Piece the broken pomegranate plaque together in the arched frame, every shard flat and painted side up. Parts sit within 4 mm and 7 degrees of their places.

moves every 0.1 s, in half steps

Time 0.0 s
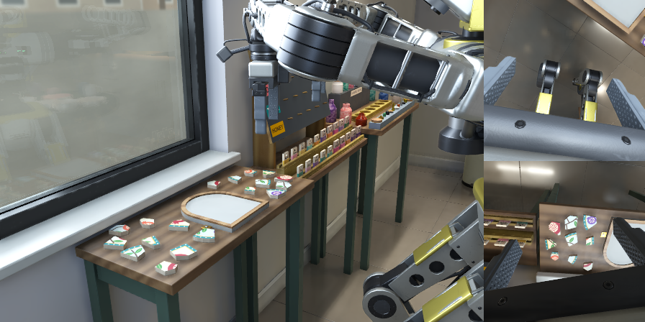C518 R548553544500600500474500403110e597509597 L512554475500600500526500597110e524509404

hold
B500500505
B500500517
B500500533
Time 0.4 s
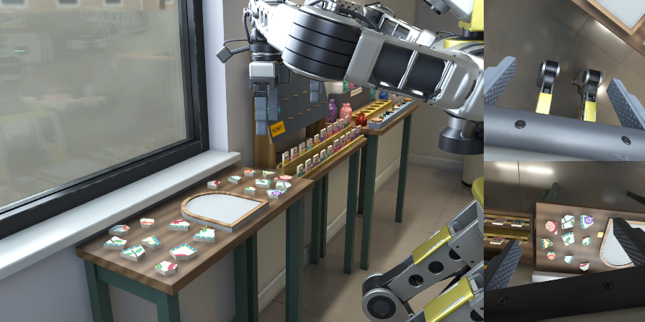C518 R546553541500600500477500403110e594509596 L512554471500600500523500597110e525509402

R499500499 L500500497 B500500548
B500500559
R499500499 B500500565
B500500567
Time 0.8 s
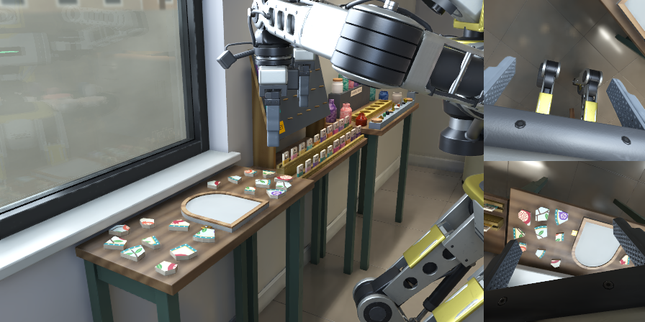C518 R534553527500600500495500400110e573508590 L514554451500600500505500600110e539509387

B500500565
B500500558
L500500500 B500500547
B500500533
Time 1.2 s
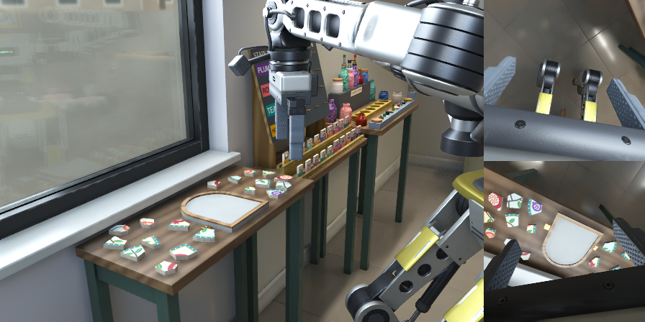C518 R527553512500600500512500401110e553508580 L519554434500600500488500599110e555509374

R501500501 B500500517
L500500503 B502500501
B509500485
B518500471
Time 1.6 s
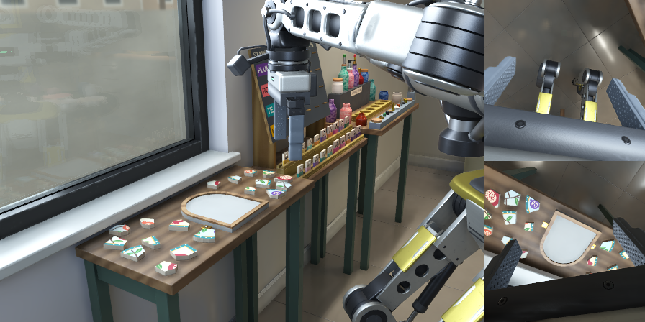C518 R525553513500600500511500401110e550508579 L516554435500600500489500599110e555509373

R497502503 L496502501 B526499458
B533498447
B538498438
R500500500 B542497432
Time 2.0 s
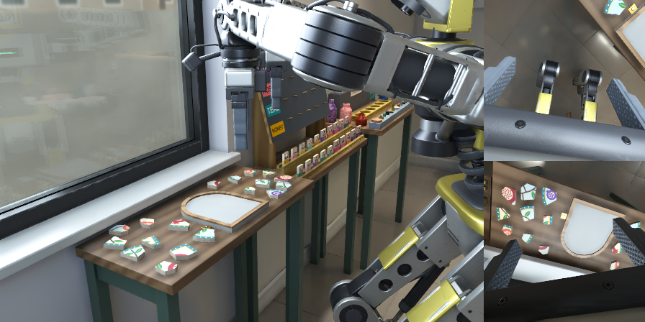C518 R518553528500600500494500400110e554509588 L496554453500600500506500600110e526509384

B544497428
R501500501 L500500503 B545497427
B543497430
B539498436
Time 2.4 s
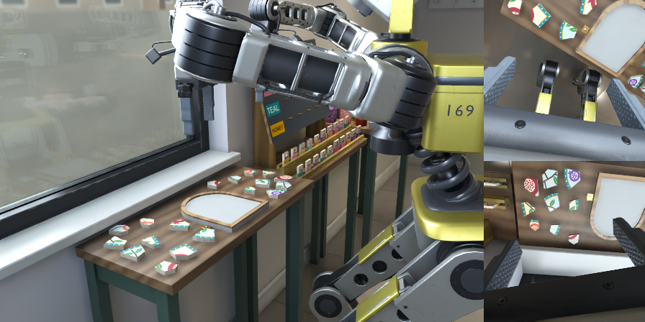C518 R513553548500600500472500404110e562509599 L475554480500600500528500596110e490509406

B534498444
B528499454
R500500500 B521499466
L500500497 B512500480
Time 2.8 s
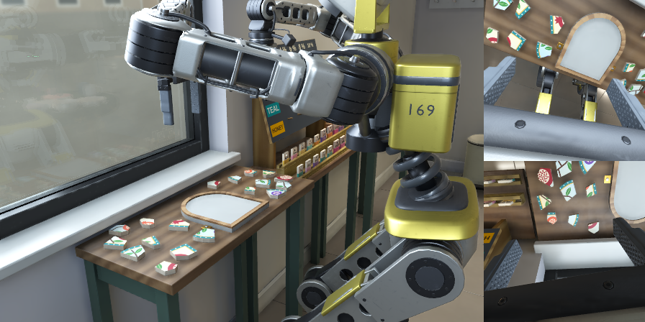C518 R512553560500600499460499408110e568509605 L466554498500600500540500592110e468509425

R499500499
L501498496
hold
R500500500
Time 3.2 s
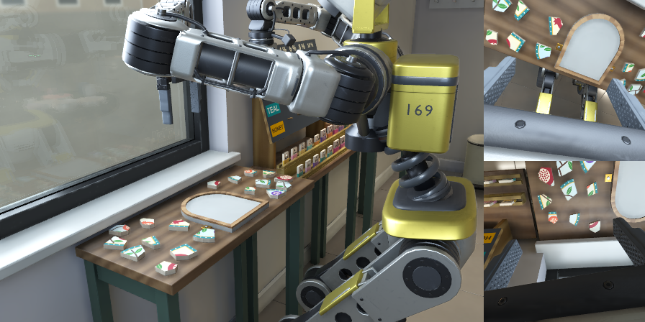C518 R512553560500600500460500408110e568509605 L466554497500600500540500592110e467509426

hold
hold
R497506500500500500460 L497506500500508500460
R492514500500502500460 L494512500500522500460
R483526497500502500460 L487526499500544500460
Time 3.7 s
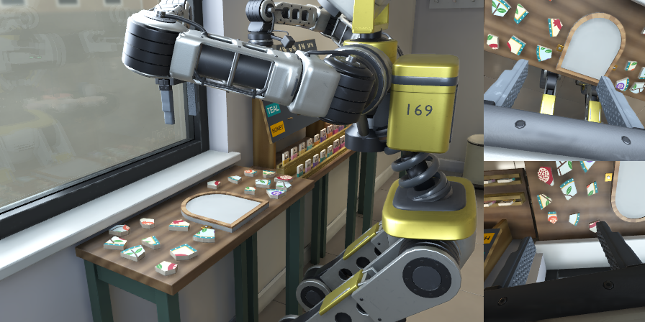C518 R511554560500600500459500409070e567509605 L465555497500600500547500588070e467510426

R474538495500502500474 L482538499500564500469
R466552495500504500500 L476550499500582500500
R463558495500506500500 L473556499500596500500e494530497
R462560494500506500500 L472560498500602500500
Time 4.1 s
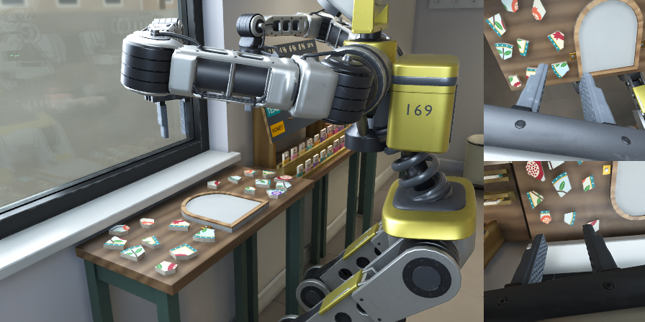C518 R505565559500600500457500410044e561512604 L460565497500600500589500547039e465517425

R460560495 L472560498500602500500
R460560495501504501500 L470560499500602500500
R462560496501506501500e464514488 L470558499501602501500
R462560494 L472558498501602501500e499524499
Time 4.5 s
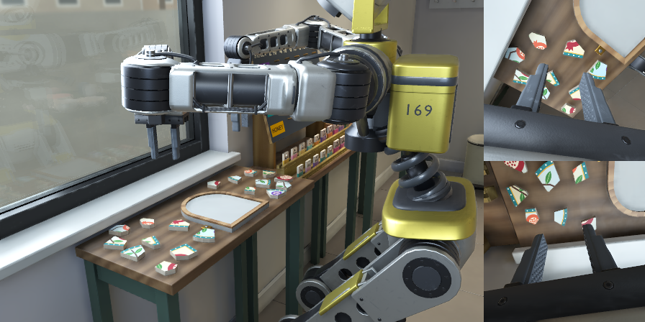C518 R497576558500600500454500411044e553517602 L455577497500600500598499481039e464525425

R462560494500504500500 L472560498500602500500
R460560495500506500500 L472560498500602500500
R460560495499506501500 L472558498501602501500
R463560495499504501500 L472558498501602501500e500522506
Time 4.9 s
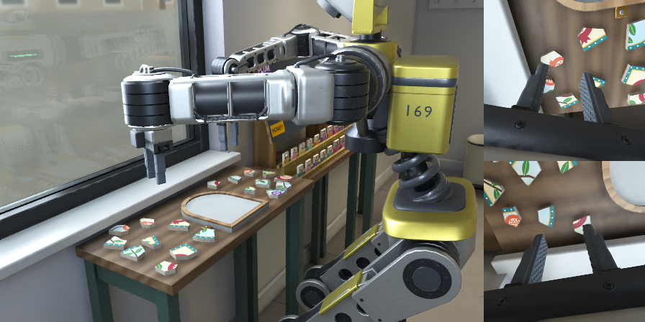C518 R487592557500600500450500414044e544523598 L448592496500600500549500413039e464531426

R463558495501504501500 L473558499499600501500
R466554495501504501500 L475552500499590501500
R472546495500504500500 L479546499500576500500
R480530498 L486530500501554501500
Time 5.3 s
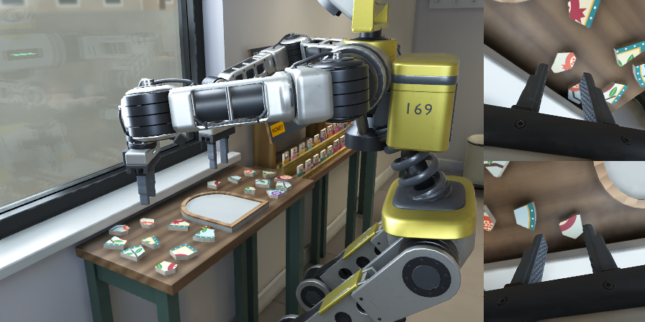C518 R480603556501600500447501415044e537528594 L442603496500600499484499401039e464536429

R489516497499502501500 L494516500501532501500
R494506500 L497506500
L499502499500502500500
L500500500
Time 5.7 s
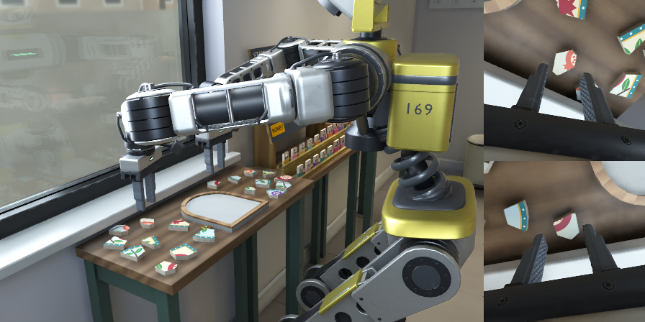C518 R478606555500600500446500416044e536530593 L441606496500600500470500404039e464537429

hold
hold
R500508500
R499518501
R499530501500498500500
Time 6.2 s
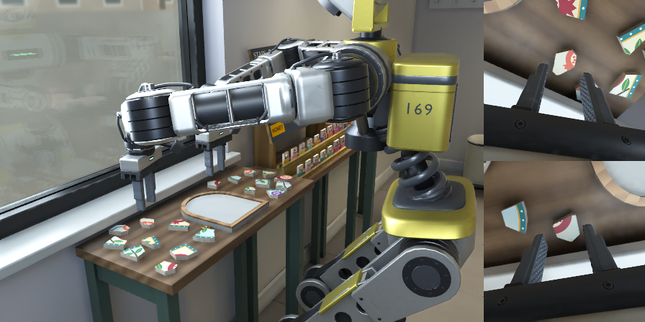C518 R478608555500600500446500416044e536531593 L441606496500600500471500404039e464537429

R496538501
R496532501
R497524500
R499516501
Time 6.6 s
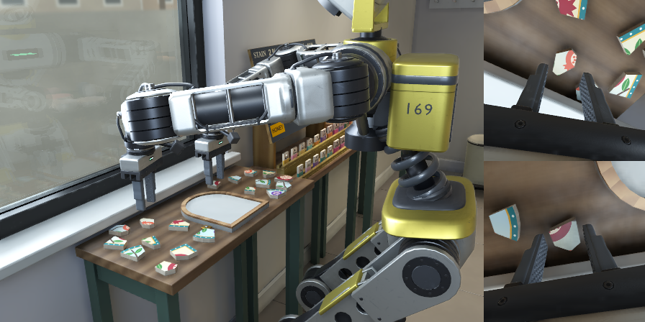C518 R477615556500600500447500415044e535534592 L441606496500600500471500404039e464537429

R501512501
R500508500
R500504500
hold
hold
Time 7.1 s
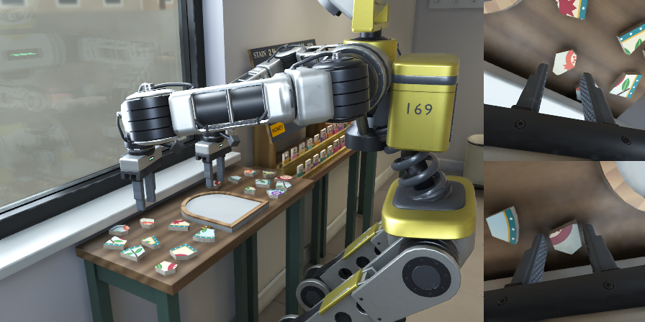C518 R478616556500600500447500415044e535535592 L441606496500600500471500404039e464537429

R500500500500500500485
hold
hold
hold
R500494500500500500495
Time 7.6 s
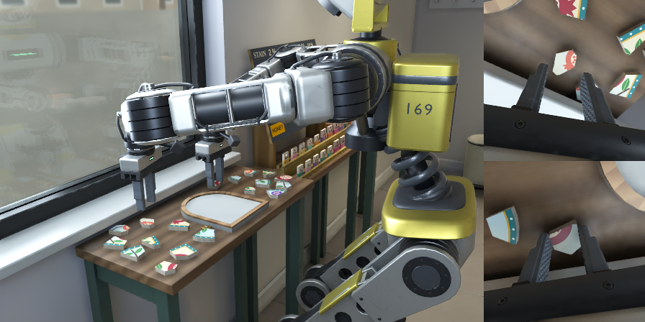C518 R478616556500600500447500415033e535535592 L441606496500600500471500404039e464537429

R500482500 L500502500
R500470494501504501500 L500504500
R503462486501512499500 L497508500
R505458469500528500500 L497510500
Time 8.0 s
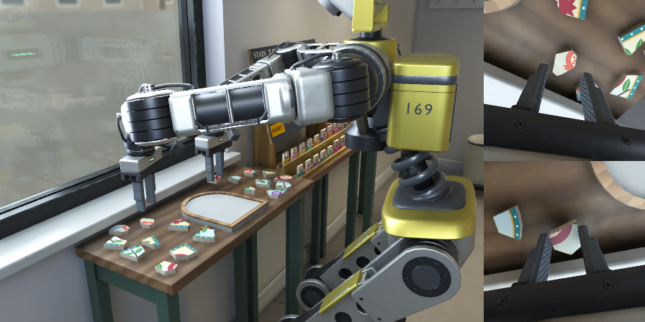C518 R478611554500600500444500417033e535533592 L441607496500600500471500404039e464538429

R509456445500548500500 L497512500
R513466423500566500500e474480478 L497512500
R515484406500582500500e464488465 L497512500
R518498401500590500500e460498458 L499512501
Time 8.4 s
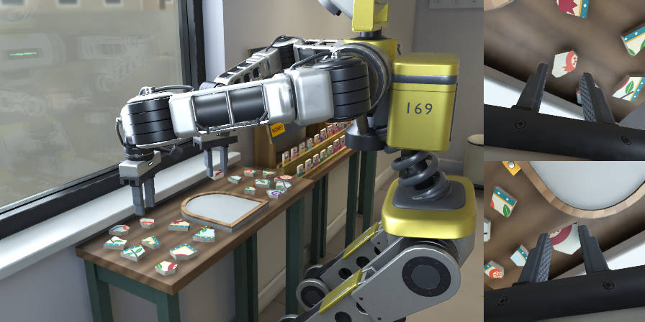C518 R480604539500600501412500452033e530529587 L440609496500600500471500404039e464539430

R517500399500592500500e458504454 L500512500
R515506406500586500500e460504453 L499508499
R516514415499576501500e465510453 L499504499
R512518436499560501500 Le499492501
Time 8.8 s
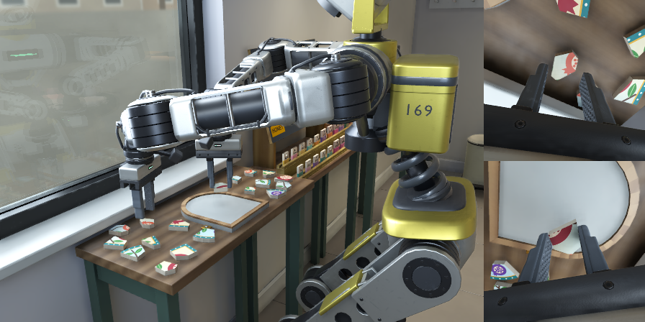C518 R484605518500600501401500514033e521530577 L440611496500600500471500404039e464540430

R506516459500538500500
R502510480500520500500
R501506493
hold
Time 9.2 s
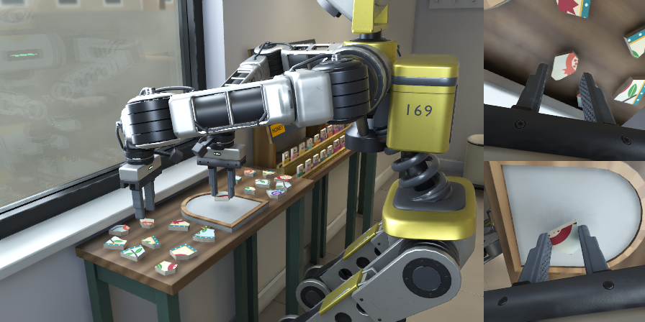C518 R485608512500600501405500532033e518532573 L440611496500600500471500404039e464539430

hold
hold
R499506501 L500506500
R500512500 L500510500
R500516500 L500512500
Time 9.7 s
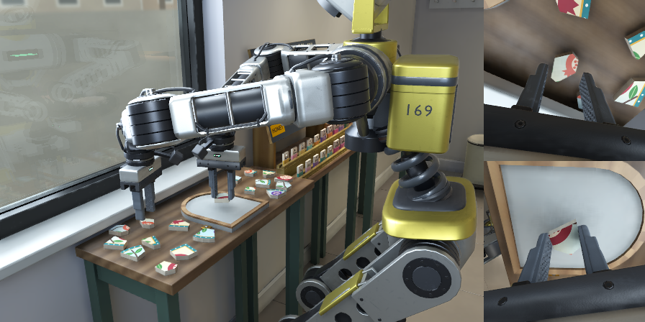C518 R485609512500600500405500532033e518533572 L440612496500600500471500404039e464540430

R500514500 L499512499
R500512500 L500512500
R500510500 L500512500
R500510500 L500512500
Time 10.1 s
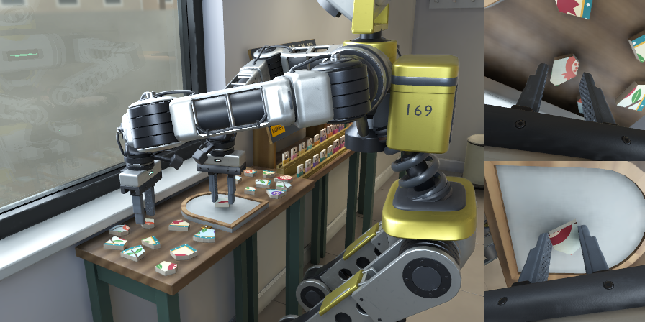C518 R485612512500600501405500532033e518534572 L440615496500600500471500404039e465541431

R500508500 L500512500
R500504500 L500508500
R500502500 L500504500
R500502500 L500502500500498500500
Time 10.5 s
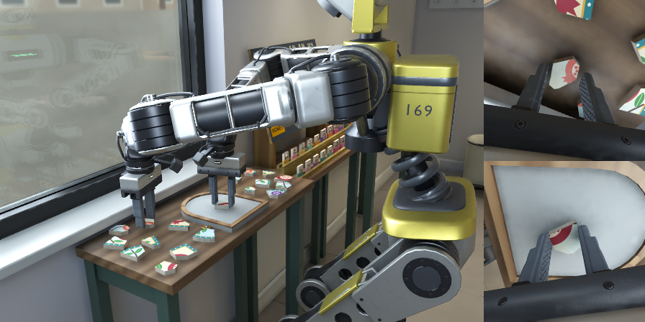C518 R485613512500600500405500532033e518535572 L440617496500600500471500404039e465542431

hold
hold
hold
R500500500499502499510 L500500500500500500486
R500500500499502499504
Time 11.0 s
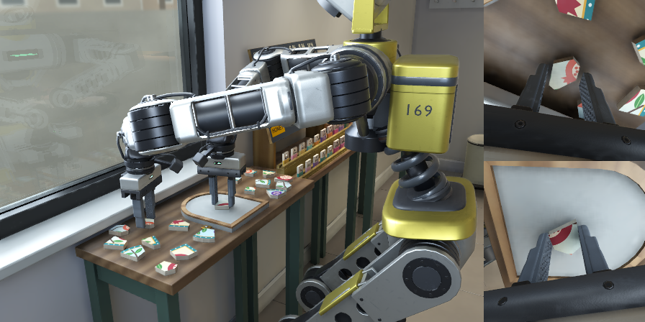C518 R485613512500600500405500532043e518535572 L440617496500600500472500404029e465542431

R500500500500500500500
hold
R500496500 L500494500500500500495
R500486500 L500482500
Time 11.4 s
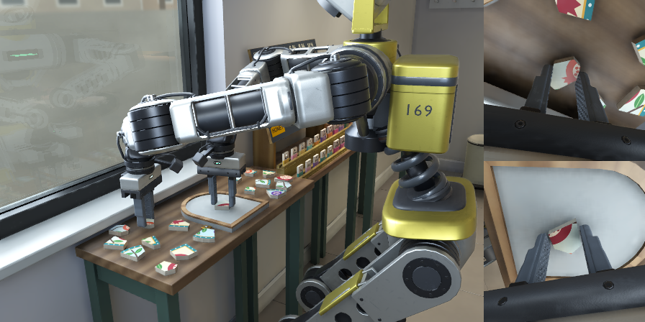C518 R485613512500600500405500532037e518535572 L440616496500600500471500404029e465542431

R501476501500502500500 L501468501500496500500
R506468506499506501500 L507460504501488499500
R513472515499514501505 L516458507501470499500
R523486525500524500500 L526458511500448500500
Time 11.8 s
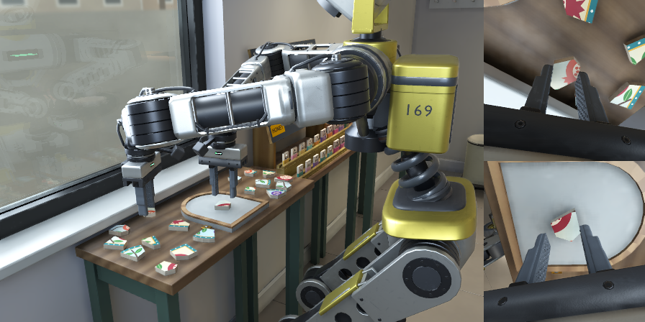C518 R487607514500600499407500537042e520532575 L442608497500600501483501402029e464539429

R530498535501534499500 L537468516500430500500
R537500542501542499500 L546484519499416499500e499488507
R540500545500544500500 L550496520499406499500
R542500546500546500500 L548500522500404500500
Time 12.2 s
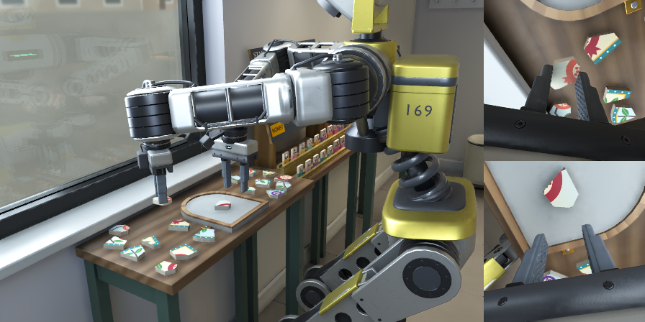C518 R494607523500600500422500563042e526531584 L451604501500600500542500409029e464536431

R542500546500546500500 L550502520500404500500
R540500547500546500500 L550500520500402500500
R542502546500544500500 L548500522500402500500e500502517
R542502546501544499500 L550500520501404499500
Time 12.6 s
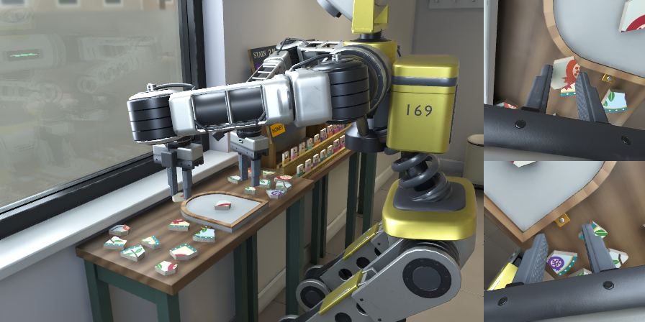C518 R503607533499600500448500586042e537531594 L462604505499600500592501461029e464538434

R542500546501546499500 L550500520501404499500
R542500546500546500500 L550500520499404499500
R542500546500546500500 L548500522499404499500
R540500545500544500500e560494530 L548500522500402500500e503508525
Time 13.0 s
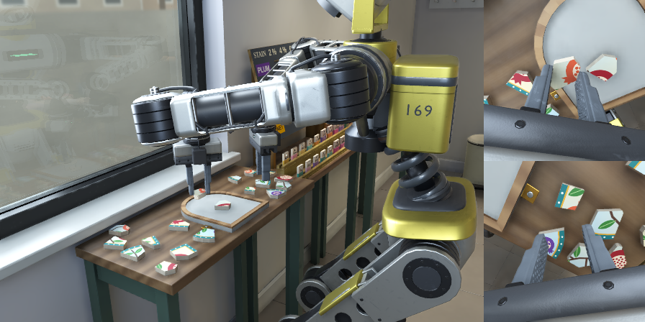C518 R512607543499600500481500598042e549531602 L473604510500600500595500531029e465541439

R540502545500544500500 L550502520500402500500e505510527
R542504546500546500500 L550504520500404500500e506514528
R542508546500546497500 L550506520500404500500e508520527
R540510545501544499500 L550510520500404500500e509522528
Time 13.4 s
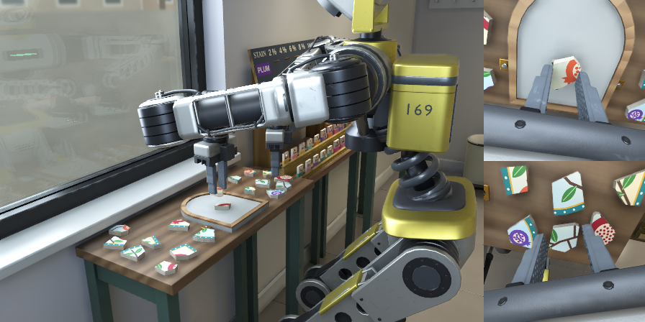C518 R522608553500600500516500599042e564531607 L484605514500600499550501587029e466544445

R539510543500542500500 L546510519500408500500e509518528
R535510539500538500500 L541510518500418500500
R525510529500528500500 L531510514501438501500
R516510518500516500500 L519510510501462501500
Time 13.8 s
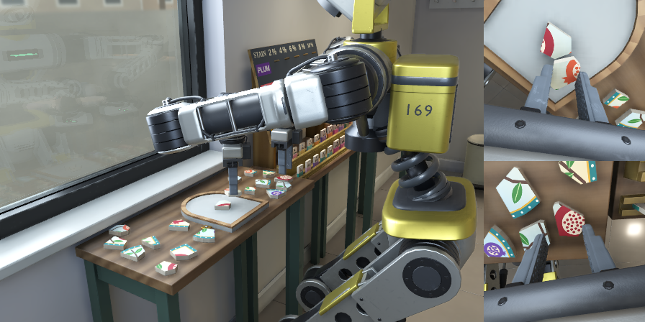C518 R529610561500600500543501590042e578532609 L493607518500600500493500600029e468548451

R509506508500508500500 L509506503501480499500
R503502503 L503502500
L500500500500498500500
hold
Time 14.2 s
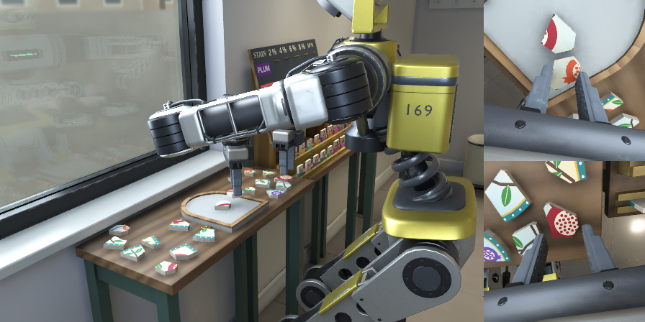C518 R530611563500600500546501589042e580532610 L494608519500600500484500599029e469549451

L500500500
R500504500 L500504500
R500508500 L501510499
R500510500501500499500 L501516499
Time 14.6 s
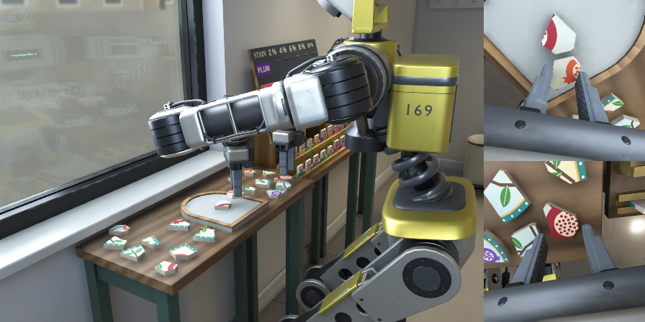C518 R530612563500600500546501589042e580533610 L494609519500600500484500599029e469550451

R499512501 L500516500
R499512501 L497514500
R500512500 L494510500
R500512500 L496510499
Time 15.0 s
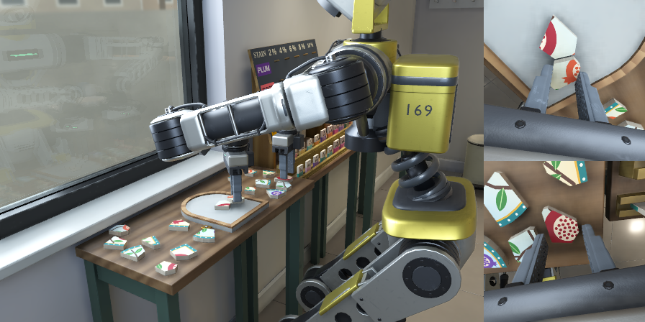C518 R530614563500600500546500589042e578534609 L493612519500600500484500599029e469551451

R500512500 L499508499
R500508500 L499506499
R500506500 L497504500
L500504500
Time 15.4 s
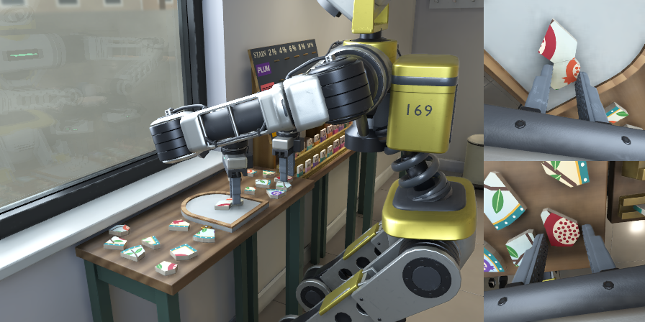C518 R530616563500600500546500589042e578534609 L493614518500600500484500599029e469552450

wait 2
L500500500
hold
R500500500500500500489 L500500500500500500510
L500500500500500500505
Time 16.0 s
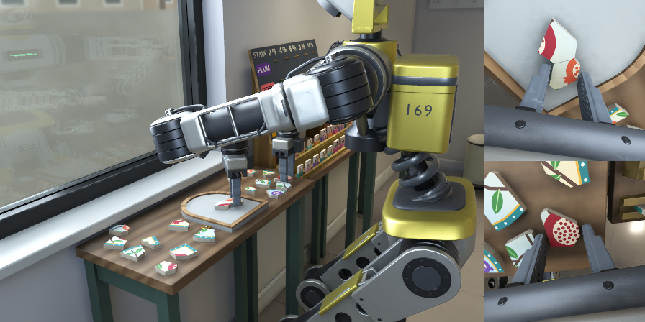C518 R530616563500600500546500589036e578535609 L493614518500600500484500599039e469552451

hold
hold
R500494500 L500496500
R500482500500500500495 L500488500
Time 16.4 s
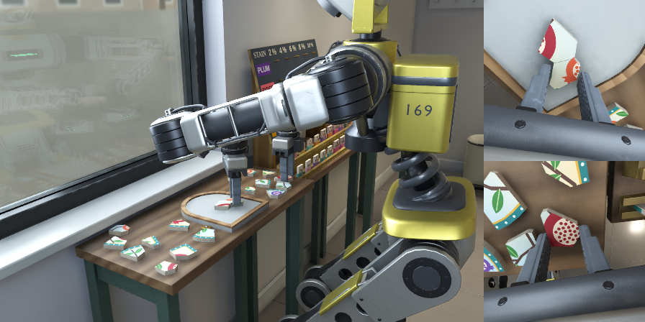C518 R530615563500600500546500589035e578534609 L493613518500600500484500599034e469552451

R496470496 L496476496500504500500
R490462487500502500500 L487466490500512500500
R478458471500508500500 L469470478500528500522
R462456450500514500500e433484494 L444486460500550500500
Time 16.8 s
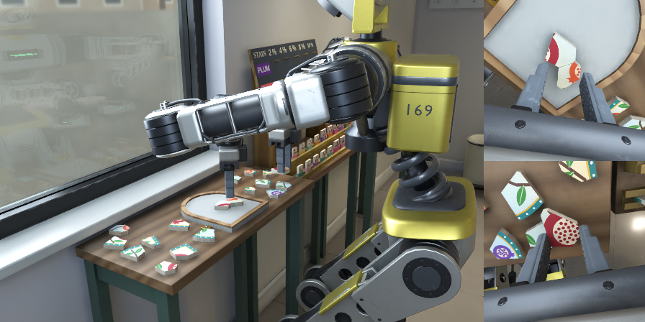C518 R526607558500600500550500587035e575532609 L488607515500600500500500600054e467548447

R448466430500516500500e398484482 L424496443500570500500
R438484418500520500500 L410500432500584500500
R433498411500522500500 L403500428500592500500e493472418
R433500408499522501500 L400500425499596501500e499472424
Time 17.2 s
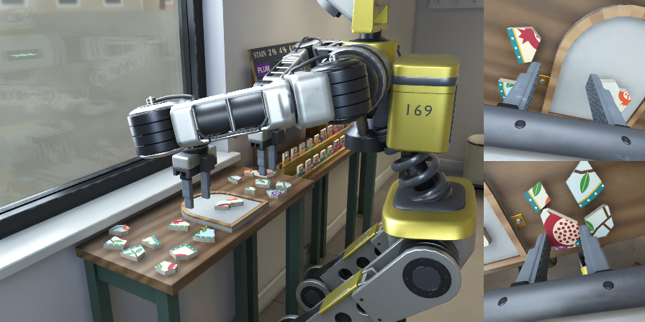C518 R515604542501600501560499580035e550531602 L471607502500600501552500585056e465543430

R433500411499522501500 L403500425499596501500e503478431
R435500412500522500500 L405502428500594500500e506482439
R435502412500522500500 L405502431500592500500
R435506412499522501500 L404504429499590501500
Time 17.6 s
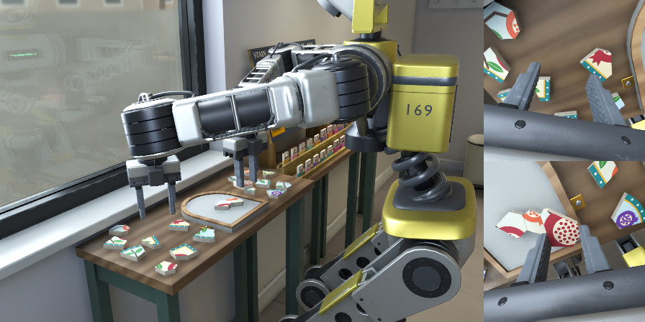C518 R498604520501600500575499567035e529534586 L447608484500600501597500523056e466539416

R438510418499520501500 L410510432499588501500
R445512425499518501500 L418514438500580500500
R454514439500514503500 L434514450500566500500
R468512461500510503500 L456512468499544501500
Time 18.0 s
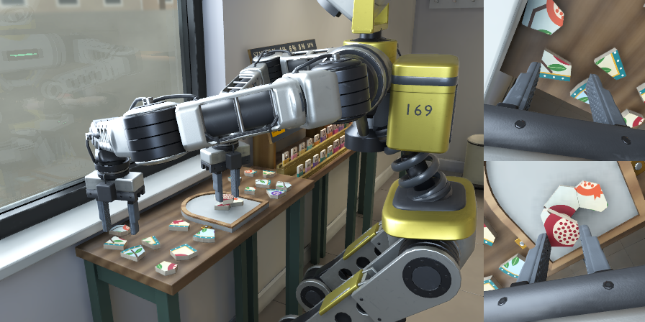C518 R487607505500600500582500557035e518538570 L431610471501600501595500470056e468539411

R484510482 L477508483499524501500
R494504494 L491504494
R499502499500500500500
R500500500
hold
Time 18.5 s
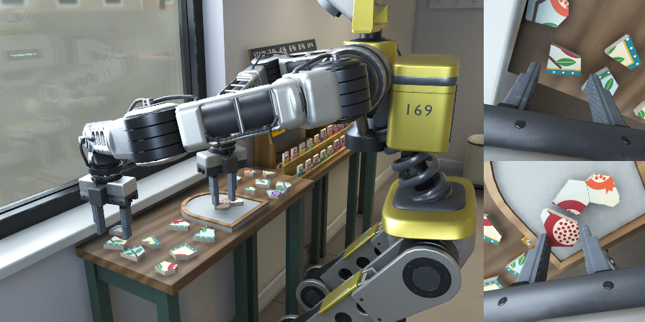C518 R486608503500600500583500556035e516539567 L429611470500600500593500464056e468540412

hold
R501506501 L500504500
R503512500 L500510500
R503516500 L501512499500502500500
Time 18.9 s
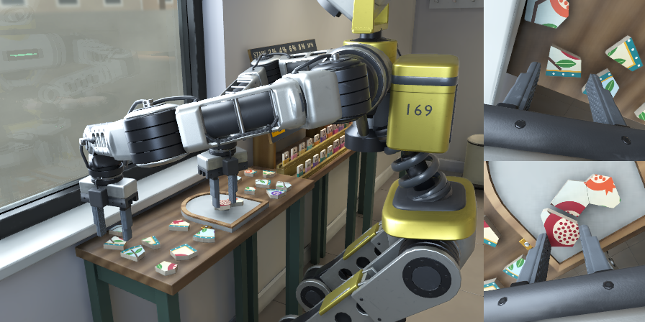C518 R486610503500600500583500556035e516539567 L429613470500600500593500464056e468540412

R501514499499500499500 L501512499
R500512500 L500512500
R500510503 L500512500
R500508503 L500510500
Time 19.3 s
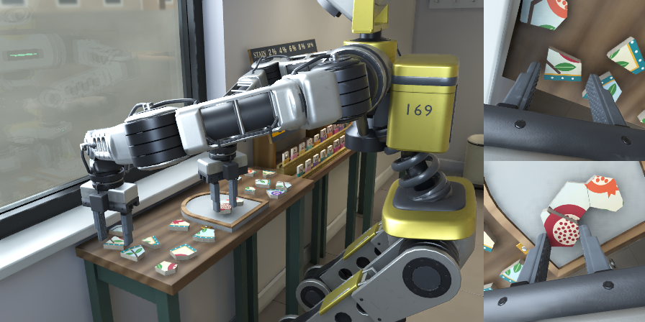C518 R487612504501600499583500556035e517541567 L429615470500600500593500463056e468542412

R500508503 L500510500
L500508500
R501504501 L500506500
hold
